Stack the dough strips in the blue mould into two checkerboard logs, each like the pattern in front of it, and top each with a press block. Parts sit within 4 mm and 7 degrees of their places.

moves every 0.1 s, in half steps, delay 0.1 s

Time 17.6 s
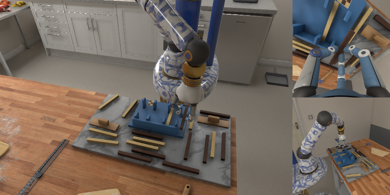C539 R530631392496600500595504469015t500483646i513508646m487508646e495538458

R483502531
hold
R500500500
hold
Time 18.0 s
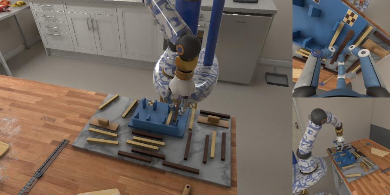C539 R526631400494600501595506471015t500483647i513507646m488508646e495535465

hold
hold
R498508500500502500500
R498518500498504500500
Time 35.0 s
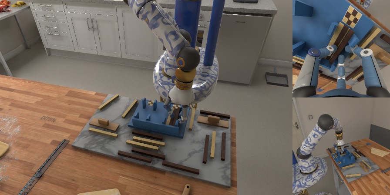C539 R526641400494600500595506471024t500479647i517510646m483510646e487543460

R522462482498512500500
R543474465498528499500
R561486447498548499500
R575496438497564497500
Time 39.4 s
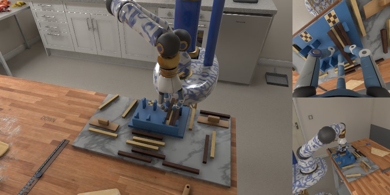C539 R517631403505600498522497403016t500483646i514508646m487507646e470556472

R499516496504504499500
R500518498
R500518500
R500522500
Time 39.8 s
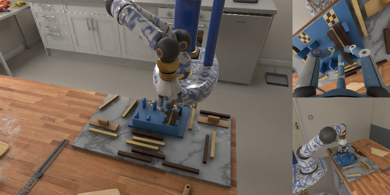C539 R517634403505600500521498402016t500483646i514508646m487507646e470556470

R498528500
R498526500
R499516502
R500506502t500499500i499500499m500501500
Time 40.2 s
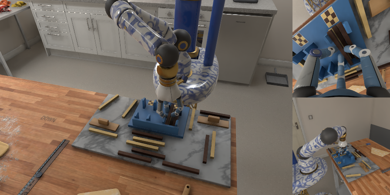C539 R517640403505600500521499402016t500483646i514508646m487507646e469558469

R500500500t500498500i502501500m497502500
R500496500t500497501i503502501m496503501
Rt500497501i503502501m496503501
hold
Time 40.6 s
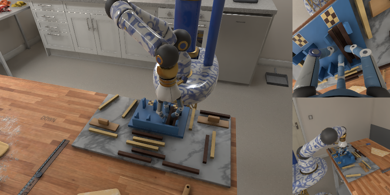C539 R517640403505600499521498402022t500481646i516510647m484509646e469558469

hold
R496480501e498500507
R489464505500502500500t500498500i502501500m498501500
R463464518500504500500
R439472530500506502500
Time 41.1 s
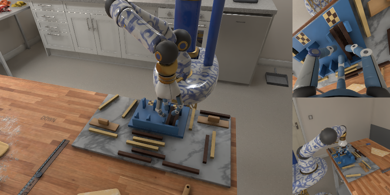C539 R516636403505600499520498402026t500479647i518511647m482510647e469557471

R418482541500510502500e484504574
R406492546500512502500e483510581
R401498550503514503500e488510582
R403500549503516503500e494510576
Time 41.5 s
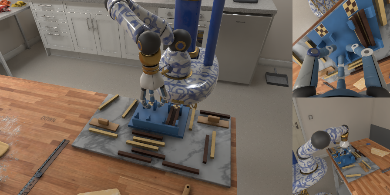C539 R499631411504600499513498401029t500477647i519511647m480511647e465558487

R403500547501516504500e497512571
R401502548501516504500e500512566
R401504548501516504500e503512559
R403506547501514504500e503514553
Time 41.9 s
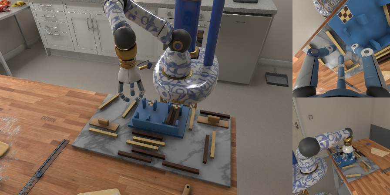C539 R478632422502600499502499400029t500477647i519511647m480511647e464561503

R403512547501514504500e502516547
R408520544501514504500e500518539
R432530532501512504500e498518525
R456532521501508504500e497516513
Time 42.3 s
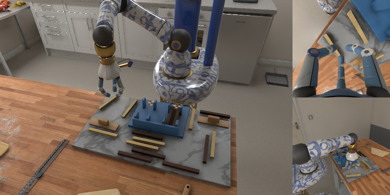C539 R457634432501600500491500400029t500477647i519511647m480511647e465564513

R480522509
hold
R500500500
hold
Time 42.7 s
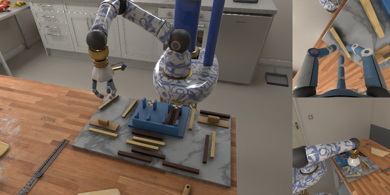C539 R451639435500600500487500401029t500477647i519511647m480511647e464567515

hold
hold
R500516500
R498532500500502500500
R498536500
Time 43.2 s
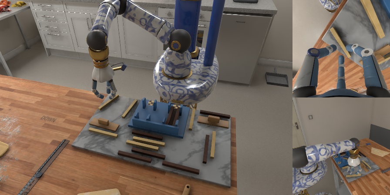C539 R451640435499600500487500401029t500477647i519511647m480511647e464567515

R500532502t500503500i497498500m502499500
R502522500t500506500i495497500m504498500
R500512500m504498500
Rt500505500i496497500m504498500
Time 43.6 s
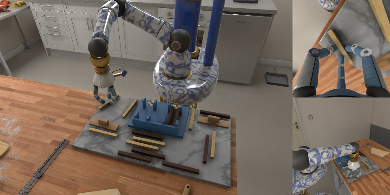C539 R451647436499600500487500401024t500480647i517510647m482510647e463570515

Rt500502499i497498499m502499499
R500500500t500502499i496498498m502499499
Rt500503499i495497498m503498499
R500496500
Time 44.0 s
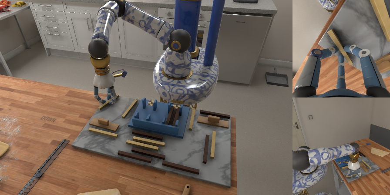C539 R451647436499600500487500401017t500484646i515509647m485508646e462570515

R500478500m503499499
R503458497m502500499
R515442492500498500500e510478498
R531434484500494500500e510474491
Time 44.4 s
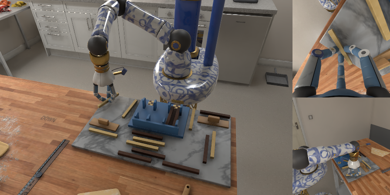C539 R451643435499600500487500401015t500485646i514508647m486507646e464568515

R555446474500490500500e509472479
R575464463500488500500e506474467
R588482457500488500500e502480458
R594494456500486498500i497497498m502501500e498484451
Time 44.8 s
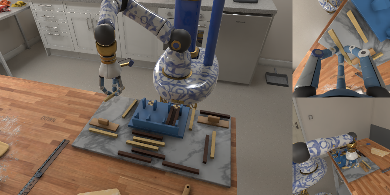C539 R464631429499600500494500400015t500485646i514508647m486507646e466561509

R594498456500486498500e498484445
R594500456500486498500e501484438
R594500456500486498500e503486431
R594500456500486498500e506486426
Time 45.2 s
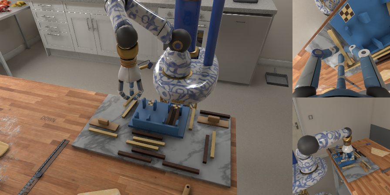C539 R482631420499600500503500400015t500485646i514508647m486508646e466558499

R594500454500486498500e510488423
R594500454500484498500e515490420
R594498456500486500500e519490419
R590498457500488500500
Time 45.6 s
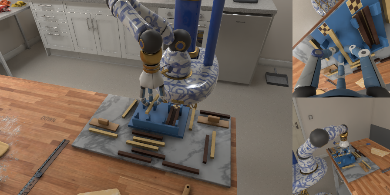C539 R503631410499600500514500401015t500485646i514508647m486508646e468555483

R575500463500490498500
R555500474498492499500
R528498487498496499500
hold
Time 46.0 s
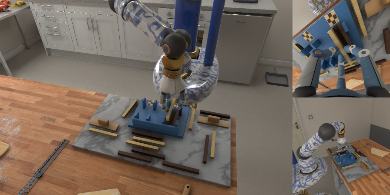C539 R519631402499600500522500402015t500485646i514508647m486508646e474552468

R500500500
hold
R500502500
R500508500500498498500
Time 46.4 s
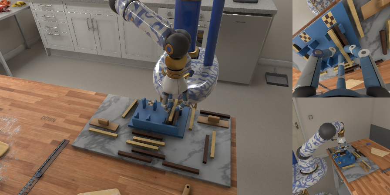C539 R520631402499600499522499402015t500485646i514508647m486508646e474552467

R498516500
R498524500500498500500e492512492
R500530500e493514489
R500524500e496508493
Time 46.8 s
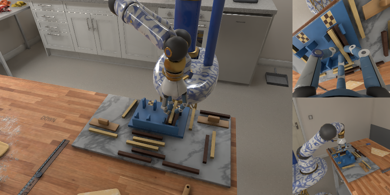C539 R520634402500600499523499403015t500485646i514508647m486508646e473554466

R500512500e497504497
R500504500
hold
hold
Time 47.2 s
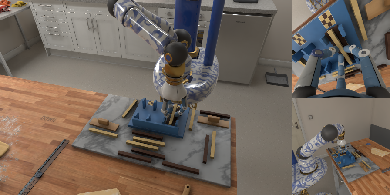C539 R520638401500600499524499403015t500485646i514508647m486508646e472555465

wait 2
R500502500
R500504500
R500504500i497498499m501501500
Rt500501500i499500500
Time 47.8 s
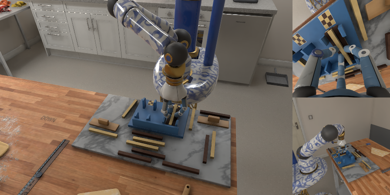C539 R520638401500600499524499403015t500485646i514508647m487507646e472555465

Rt500499500i500501500m499501500
R500498500t500498500i501501500m498501500
Rt500497500i501501499m497502500
R498498500t500497500i502501499m496502500
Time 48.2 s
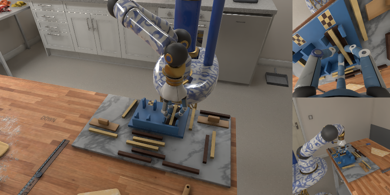C539 R520638402500600499524499403016t500484647i515509647m487507646e472555465

Rt500497500i503501500m495503501
Rm494503501
R500500498m494504501
R500496498m494504502
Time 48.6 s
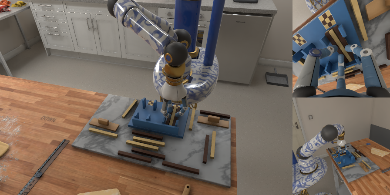C539 R520638402500600499524499403021t500481647i518510647m485508645e472555465

R499474496500502500500m494505502
R499450490500504500500t500497500i502501500m492506502
R502442475500508500500m498502501
R503448454500514500500m501499500e522490472
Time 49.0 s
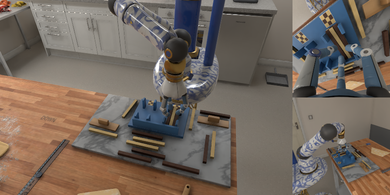C539 R520633401500600499522499402028t500480647i519510647m479512647e473553466

R503468423502522500500i500501500e527502444
R504488400500526500500e534512421
R505500389499528502500e540520412
R506506385499530502500
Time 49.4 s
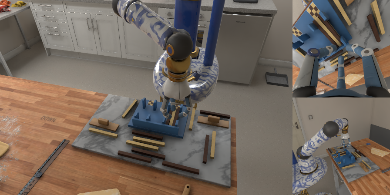C539 R521625386500600500508500400030t500478647i520511647m480511647e479553456

R506512383498532500500
R507520387498530500500
R505534398496528501500
R505546412497526503500
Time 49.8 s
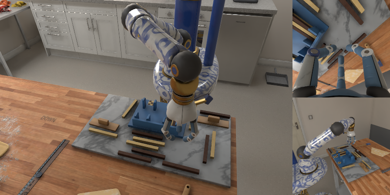C539 R522627362500600501485501401029t500478647i520512647m480511647e489561436

R501550440497520503500
R500550467496514501500
R499532488496508501500
hold
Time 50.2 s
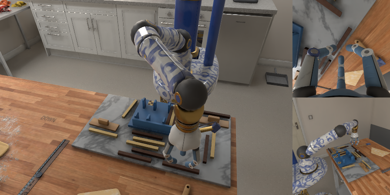C539 R522637349499600500470500404029t500478647i520512647m480511647e496569426

R500502500
R500500500500500500500
hold
hold
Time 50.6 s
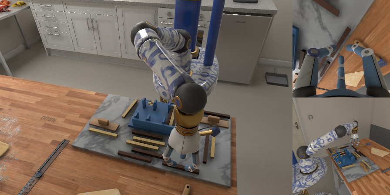C539 R522639348499600500469499405029t500478647i520512647m480511647e496570425

R499514502
R499530502
R499536502
R500532502t500503500i497498500m503499500
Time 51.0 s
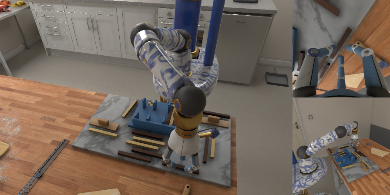C539 R522642348499600500469499405029t500478647i520512647m480511647e495571425

R500522500t500505500i495497500m505498500
R500512500t500505500i495497500
Rt500505500i495497500m505497500
Rt500502499i497498498m503498499
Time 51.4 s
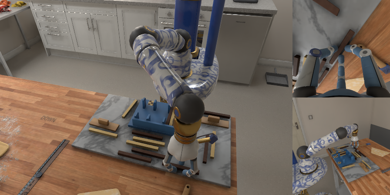C539 R522647348499600500469499405021t500482647i516509647m484510647e494573424

R500500500t500502499i497498498
Rt500503499i496497498m503498499
R500496500i498498499m502498499
R500476500i499498500
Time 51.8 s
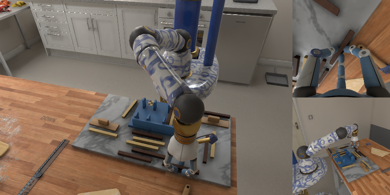C539 R522647348499600500469499405016t500483647i513508646m486508646e494573424

R499454502500496500500
R492438518500482500500
R486434536500466500500
R476446562502450501500
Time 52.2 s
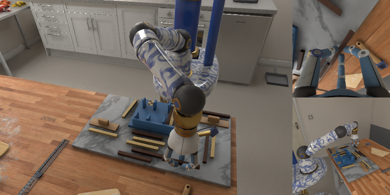C539 R522639350499600499474499403015t500484647i512508646m487508646e494569427

R471466582502436501500
R465484591502430501500
R464494596504430501500
R466500595504430501500e442494574
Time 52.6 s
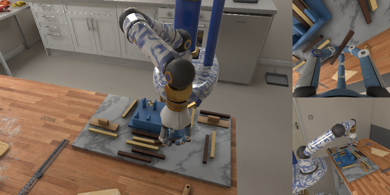C539 R516631365498600499518499402015t500484647i512508646m487508646e484561440

R466502593504428501500e445500576
R464500596504428501500e450502579
R464500596504428501500t500503499m500498500e455506582
R464500596506428500500e457512583
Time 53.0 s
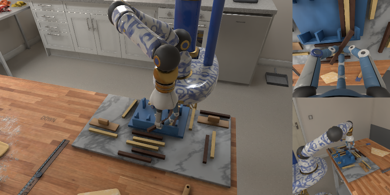C539 R508631385496600499564502423015t500484647i512508646m487508646e472560457

R466500593506432500500e460518580
R471500580504444501500e469518572
R478500559504460501500e479514555
R490500533504480501500
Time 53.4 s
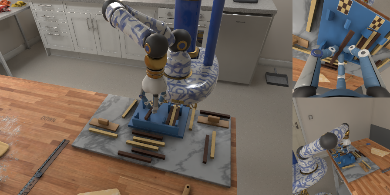C539 R501631404495600499592505462015t500484647i512508646m487508646e464563475

R497500511
hold
hold
R498508500
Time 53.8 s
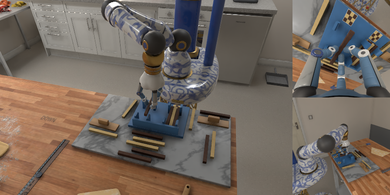C539 R499631409494600501595506470015t500484647i512508646m487508646e463564479

R496520501502502500500
R498536500
R500548500
R502546500
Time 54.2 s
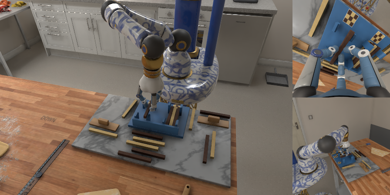C539 R499635409495600502595506470015t500484647i512508646m487508646e462565478

R502538500e490522494
R500526502
R500514500
R502506500t500501500i500499500m500499500
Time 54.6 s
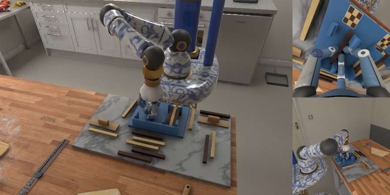C539 R499644409495600502595506470014t500484647i512508646m487508646e461569477

Rt500499500i501500500m499500500
R502498500t500499500i501501500m499501500
Rt500498500i502502500m498502500
Rt500498499i503502500m497502500
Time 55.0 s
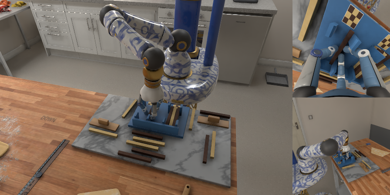C539 R499644409494600502595506470017t500481647i513508646m486508646e460569476

Rt500497499i503502500m497502500
hold
Rt500499500i502501500
R502496500i502501500
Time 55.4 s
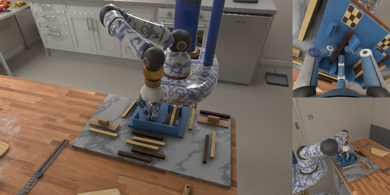C539 R499644408494600502595506470024t500478647i516510646m483510646e461569476

R502478500t500501500m499500500
R500454500500504500500t500499500i503501500m497501500
R495430503498520499500
R489416507498538499500e518458531
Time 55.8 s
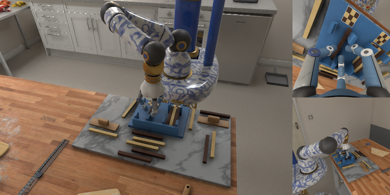C539 R500637409495600501594505467027t500478647i518511646m481510646e462567477

R478420512498550499500t500499500e518462537
R466436519498554499500e516466546
R450462529498556499500e510478557
R437488538500558498500e505488563
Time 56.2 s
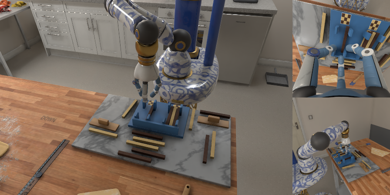C539 R494622412496600500576503435029t500477647i519511646m480511646e465558486

R430512540500560498500e504498565
R432530540498562499500e503502559
R445552535498564499500e502506547
R459566527500560498500e499508529
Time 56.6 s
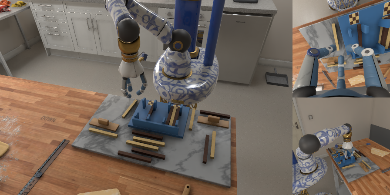C539 R480626420498600500540501408029t500477647i519511646m480511646e466557499

R477566514500548498500e497508511
R489554507500534500500e497506503
R497530503500518500500e498504499
Re498502500
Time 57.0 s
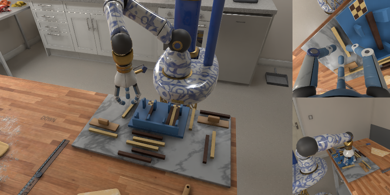C539 R475639423500600500508500400029t500477647i519511646m480511646e465559503

hold
hold
R502514500
R502526500
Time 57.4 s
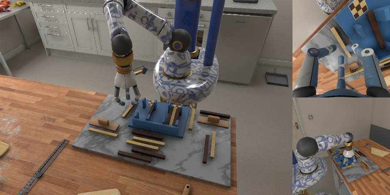C539 R475639423499600500508500400029t500477647i519511646m480511646e465559503

R500528498
R500522500
R500518500
R500516500t500503500i498499500m502499500
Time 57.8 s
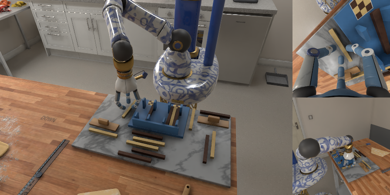C539 R475645423500600500508500400029t500477647i519511646m480511646e464561501

R500512500t500505500i496498500m504498500
R500508500t500505500
Rt500505500i496498500m504498500
Ri496498500m504498500
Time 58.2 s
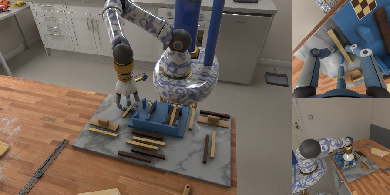C539 R475647423499600500508500400021t500482647i516510646m483509646e463562501

Rt500502499i497498499m503499499
Rm502499499
R500496500t500503499i497498498m503499499
R502478500
